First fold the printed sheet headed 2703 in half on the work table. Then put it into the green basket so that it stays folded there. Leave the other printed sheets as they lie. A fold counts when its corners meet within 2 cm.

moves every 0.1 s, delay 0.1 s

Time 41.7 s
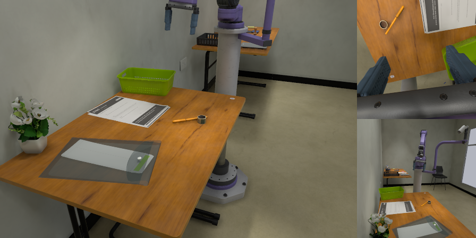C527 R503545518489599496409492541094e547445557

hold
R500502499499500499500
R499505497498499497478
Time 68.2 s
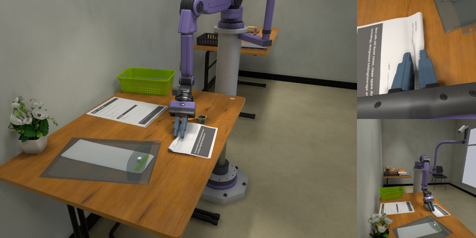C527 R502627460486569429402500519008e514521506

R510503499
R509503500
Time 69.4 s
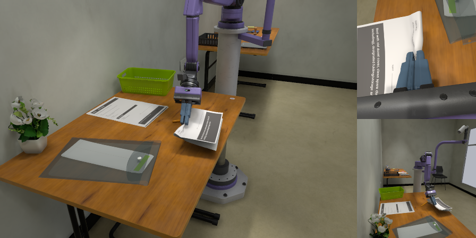C527 R507611460486570430402500519002e518506505

R500463499
R500473500
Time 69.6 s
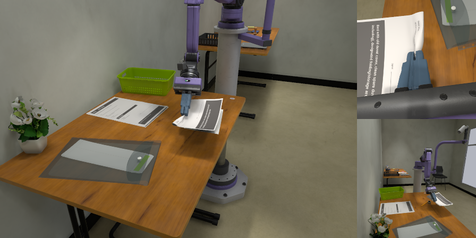C527 R507602460486570430402500519002e519497506

R500483500
R500492500
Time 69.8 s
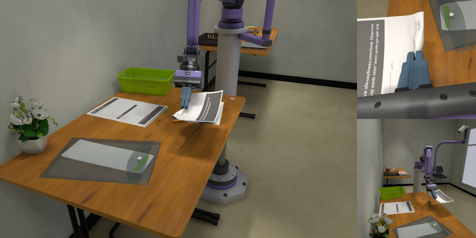C527 R507597460486570430402500519002e520491508

hold
hold
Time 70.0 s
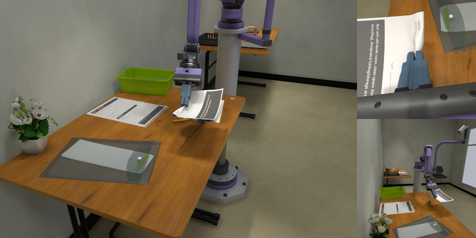C527 R507596460486570430402500519002e521489509

hold
hold
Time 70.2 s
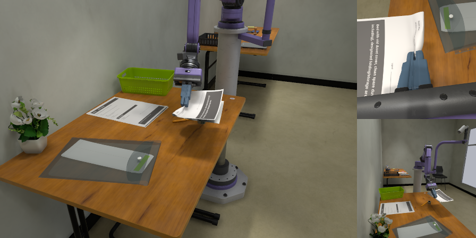C527 R507596460486570430402500519002e521489509

hold
hold
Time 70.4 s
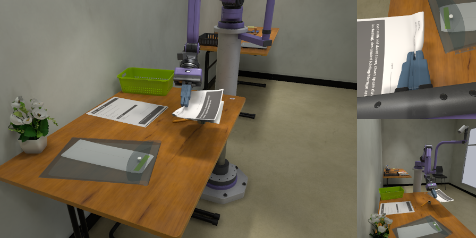C527 R507596460486570429402500519002e521489509

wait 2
R497497509503502499500
R494493520508505497500
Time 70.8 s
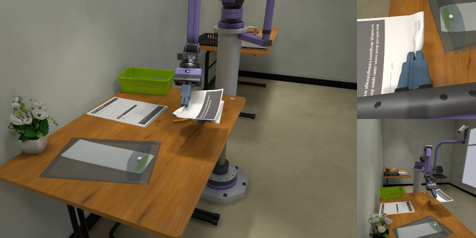C527 R507596460486570430402500520002e521489509

R489489536516510493500
R485485549521513491500
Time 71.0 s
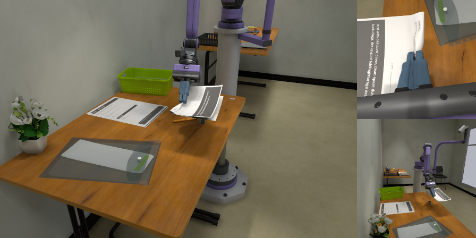C527 R505594466485576437403502525002e520486511

R486485548520513492500
R489488542518512493500
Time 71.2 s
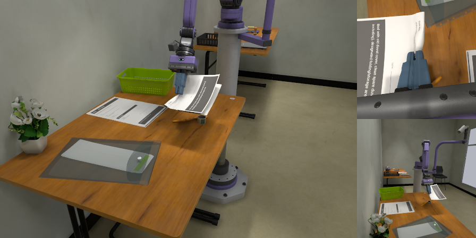C527 R501590477485586451406504535002e520477516

R491489537516510493500
R492492526511507496500
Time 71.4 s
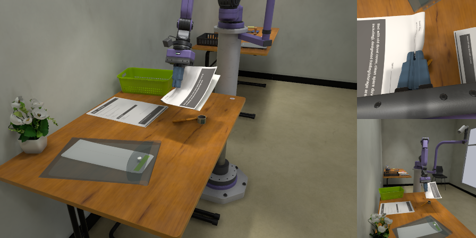C527 R499587486486592464410503543002e520471521

R495496516506504498500
R497498510503503499500
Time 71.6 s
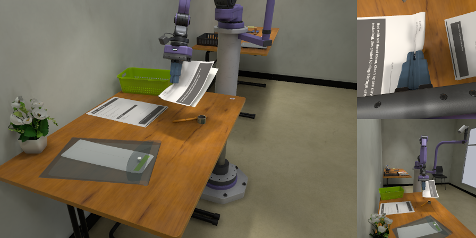C527 R498586491487595471412502548002e518468524

R497499509502503499500
R498499508502503499500
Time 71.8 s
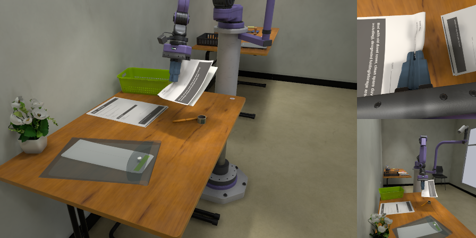C527 R497585493487596474413502550002e518467525

R498498509502503499500
R498498509
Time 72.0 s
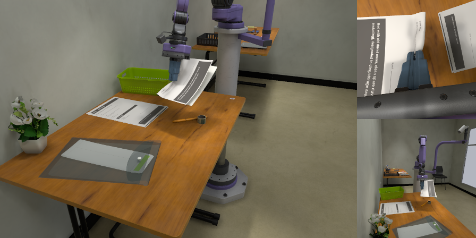C527 R496585495487596475414502552002e517467526

R497499509502502499500
R497499508502503499500
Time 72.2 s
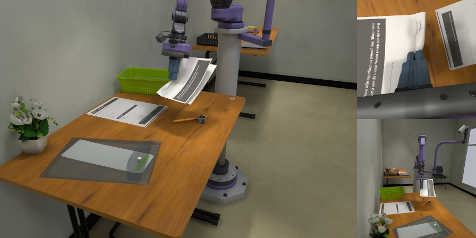C527 R496585497487596476415502553002e516466527

R497499508502503499500
R497498509502503500500e494498509
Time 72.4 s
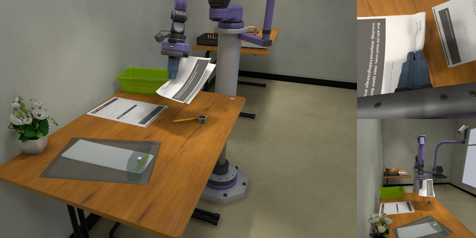C527 R495584499487597478416501555002e515465528

R496498509502503500500e493499512
R496499509502503499500e494500514
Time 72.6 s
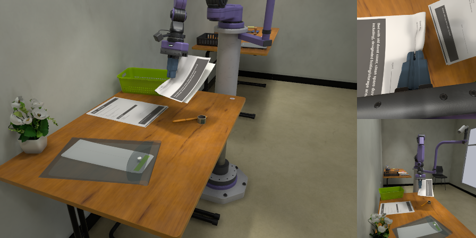C527 R494584501487597480418501557002e514465530

R498499512502503498500e494500515
R496498521502505498500e493498518
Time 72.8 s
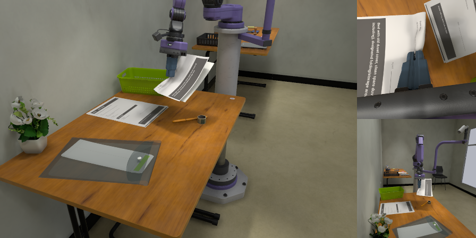C527 R493584503487597482419500559002e513465533

R492498528502508499500e491497522
R490499531502510499500e491498524
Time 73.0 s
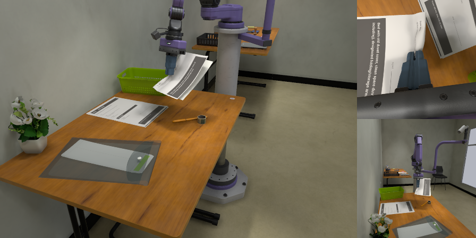C527 R492583508487598484422500562002e512464536

R488499536502511500500e492498527
R485497544502513501500
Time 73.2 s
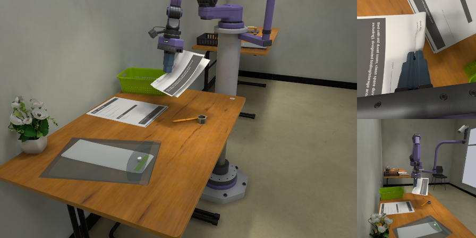C527 R490583516486598486427499569002e510464542

R483494551503516502500
R482490556504517504500
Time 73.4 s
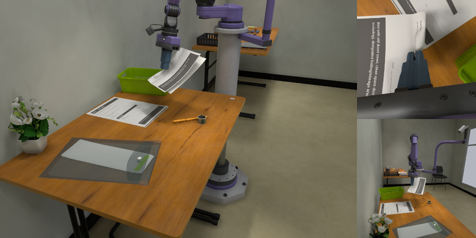C527 R486582526484598489435497576002e508463549

R480485558504518506500
R480482558504518507500
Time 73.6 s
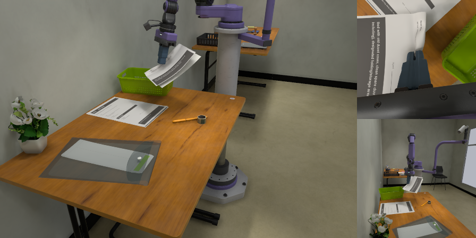C527 R482579539479598495446493584002e507461559

R480482559504518508500
R480486559505518509500
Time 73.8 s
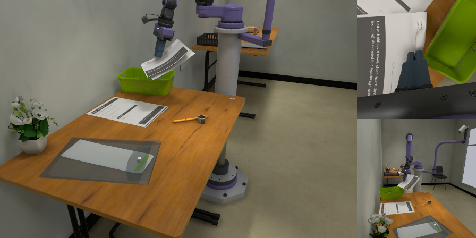C527 R477575551473596500458488590002e508458569

R479492560507519510500
R479500561508519511500
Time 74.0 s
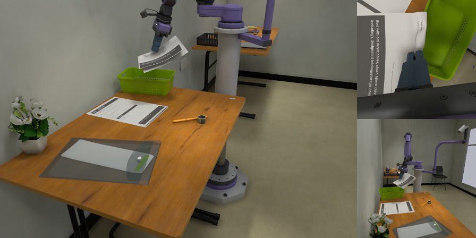C527 R473572565467594508472482594002e508456578

R480505560509518512500
R481507558509517512500e482513507
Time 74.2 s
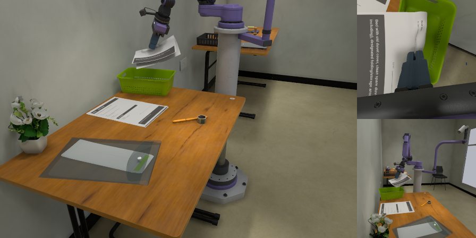C527 R468573578461590519488474596002e507457583

R483507551508516510500e477512502
R488505537506512507500e481510500
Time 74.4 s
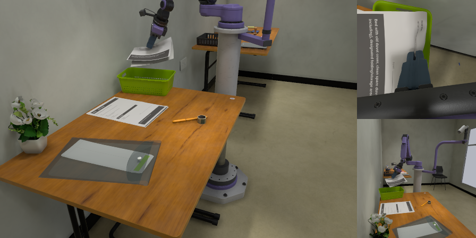C527 R464574591457585530502467595002e504460585

R493503523504507505500e487507499
R497501510502503503500
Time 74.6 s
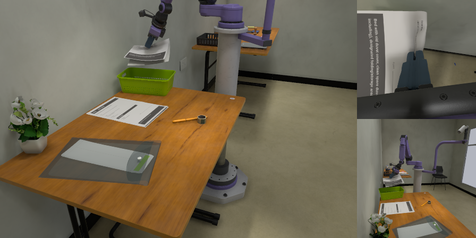C527 R462575598455581537511464593002e499463586

hold
hold
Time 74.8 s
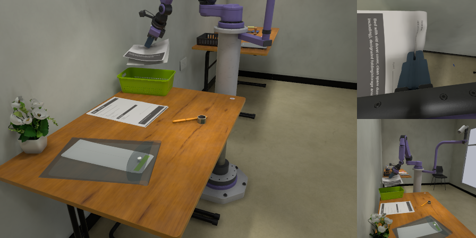C527 R461575600455580539513463592002e497463585

hold
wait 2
R499506500
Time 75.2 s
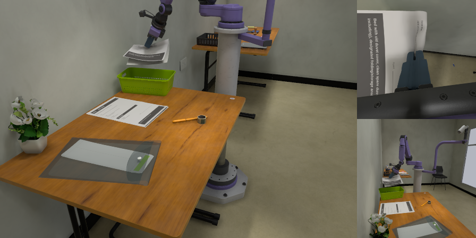C527 R461575599455580539513463592002e498463585

R498514501
R497524502501501499500e481521489
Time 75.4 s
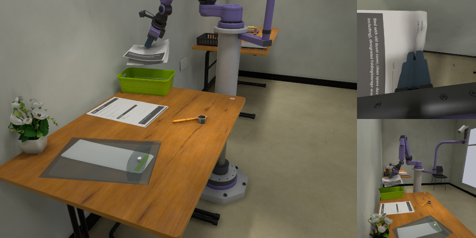C527 R461577599455580539513463592002e497464585

R496533501e474530485
R496538500e474536485
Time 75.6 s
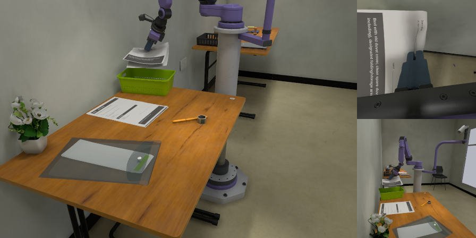C527 R460582600455580539514463592002e493469583

R496539500e478538488
R497538500
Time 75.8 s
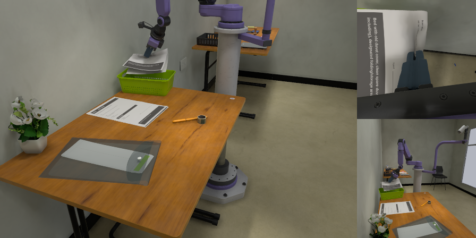C527 R459590600456580540514462592002e487477579

R499537498
R500533497
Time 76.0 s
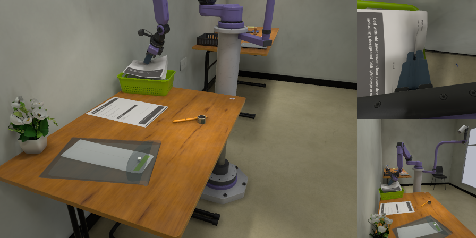C527 R459599600456580540514462592002e483486577

R499528497
R499524497
